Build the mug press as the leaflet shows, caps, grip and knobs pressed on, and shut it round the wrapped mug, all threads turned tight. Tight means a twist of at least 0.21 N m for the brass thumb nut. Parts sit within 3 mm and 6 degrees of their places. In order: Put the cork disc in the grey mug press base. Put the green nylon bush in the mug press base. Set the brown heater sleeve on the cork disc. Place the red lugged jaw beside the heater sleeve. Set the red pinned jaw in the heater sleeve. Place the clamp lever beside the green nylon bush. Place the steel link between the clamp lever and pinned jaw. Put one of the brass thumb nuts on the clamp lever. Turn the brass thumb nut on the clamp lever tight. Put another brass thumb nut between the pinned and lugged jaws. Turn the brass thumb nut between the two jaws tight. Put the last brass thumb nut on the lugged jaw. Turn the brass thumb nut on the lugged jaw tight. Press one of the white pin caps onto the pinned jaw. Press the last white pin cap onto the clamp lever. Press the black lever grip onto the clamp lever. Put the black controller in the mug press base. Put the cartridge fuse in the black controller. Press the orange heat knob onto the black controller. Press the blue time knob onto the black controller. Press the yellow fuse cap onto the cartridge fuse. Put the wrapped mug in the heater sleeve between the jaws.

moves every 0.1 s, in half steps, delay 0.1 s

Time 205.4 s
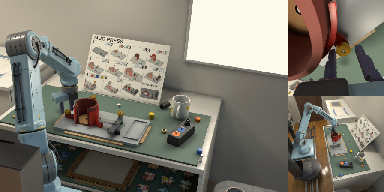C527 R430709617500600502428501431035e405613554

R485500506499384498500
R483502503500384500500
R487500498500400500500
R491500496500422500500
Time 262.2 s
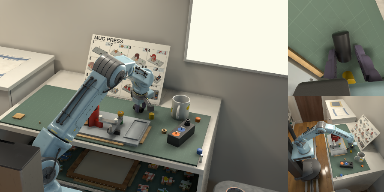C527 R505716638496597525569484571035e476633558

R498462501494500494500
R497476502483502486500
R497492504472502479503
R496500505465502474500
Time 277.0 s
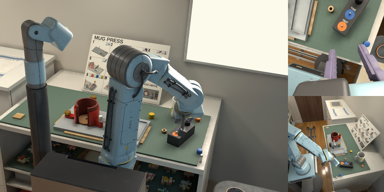C527 R542684561494586551599499515046e496598487

R507518549477532499500
R506518547478532501500
R507520549476534502500
R506520552474536503500
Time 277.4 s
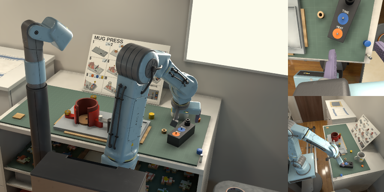C527 R544688572504593536600499492069e501599495

R504520553475536505500
R504520553474538508500
R505522554474538508500
R503520554475536509500
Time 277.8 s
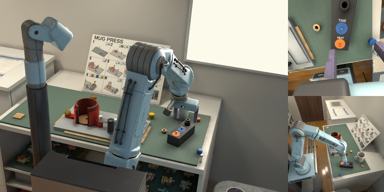C527 R545692583507598516593499464069e507603510

R502518549479532512500
R504518539484526509500
R502524524490516506500
R499520510
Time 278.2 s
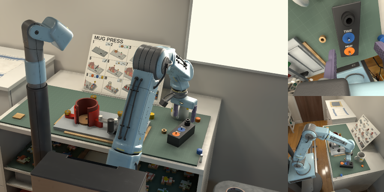C527 R546696593502600501583499445069e512610526

R499510503499502503500
hold
hold
R503516496502500499500
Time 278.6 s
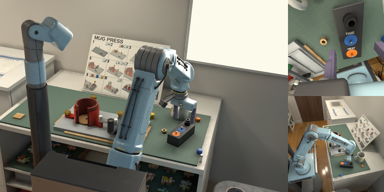C527 R545698594500600500582500443069e513612529

R505534493
R504546495
R501552497
R500550500
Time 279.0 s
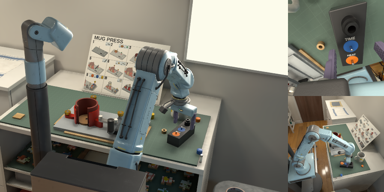C527 R546705593501600501582500443069e514613531

R502544499
R503532498
R504518495
hold
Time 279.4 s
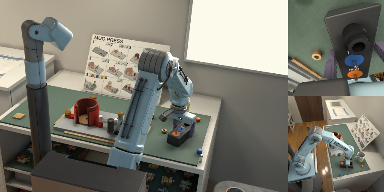C527 R547714592501600501582500443069e516616534

hold
R502502499501500497460
R502502499501500497460
R502500499500500500460
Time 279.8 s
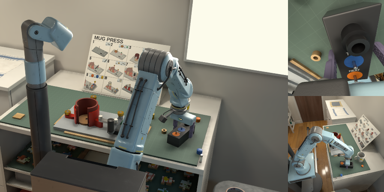C527 R547714592502600501582499443060e516616534

R502500499498500501460
R502500499500500500490
R502500499500502500490
R502500499498502501490
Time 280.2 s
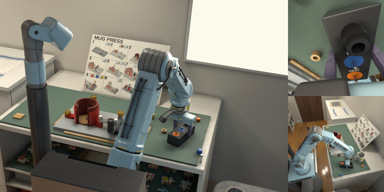C527 R547714592502600501582499443056e516616534

hold
hold
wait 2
R500480500
R494460501500498500500
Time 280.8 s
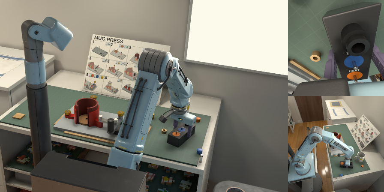C527 R547714592501600501582499443056e516616534

R464456504500492500500
R428464506500486500500
R397478508500482500500
R380486508500478500500
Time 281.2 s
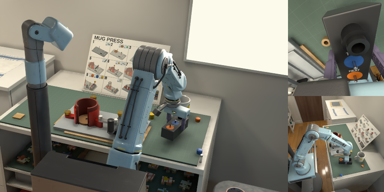C527 R536706593501600501586500449056e512612530

R374492509497476499500
R374492509497476499500
R381492509500478500500
R400496506500482500500
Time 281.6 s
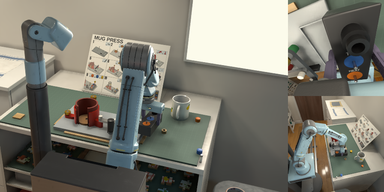C527 R509705595501600501593499464056e501609528

R431504504500486500500
R467512503
R491510500
R498502501
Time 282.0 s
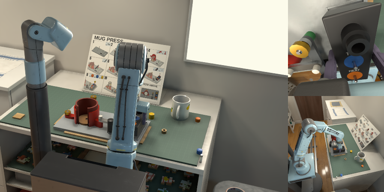C527 R497707596501600501596500472056e496609529

R500498500499500498500
hold
hold
hold
R501496497498500505500
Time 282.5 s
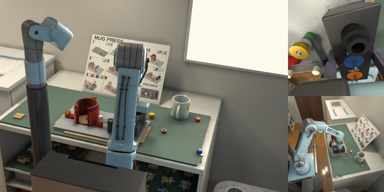C527 R497707596501600501596499472056e496609530

R503496496500500512500
R505500497499500510500
R503504498
R504504503
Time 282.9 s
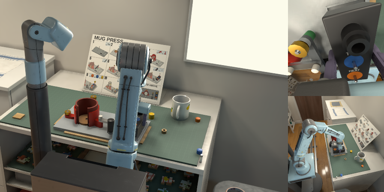C527 R497707595495600500596505472056e498610530

R506502503
R505502502501500497500
R503502501502500495500
R502502499501500490500
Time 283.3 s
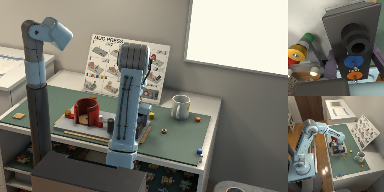C527 R498708596495600500596505472056e498610531

R500504500502500487500
R499506498
R501506497502500495500
R501506497
